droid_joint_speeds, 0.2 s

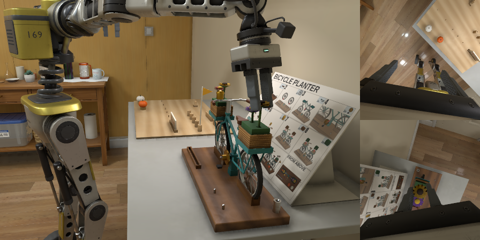R joints 57 101 -66 47 90 -77 39, 176 -812 258, -2 -25 -97, -100 1 2, 33. L joints 122 53 -96 117 116 -98 65, 354 197 381, 0 0 -100, 0 -100 0, 110. Torso joints 485. Base. Camera -334 -1144 404, 62 73 -30, 76 -65 1

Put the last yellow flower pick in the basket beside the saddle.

[-0.01, -0.02, -0.08, -0.03, 0.05, 0.06, -0.01, 1.00, 0.00, -0.01, 0.00, 0.00, 0.00, 0.00, 0.00, 0.00, 0.000, 0.000, 0.000, 0.00]
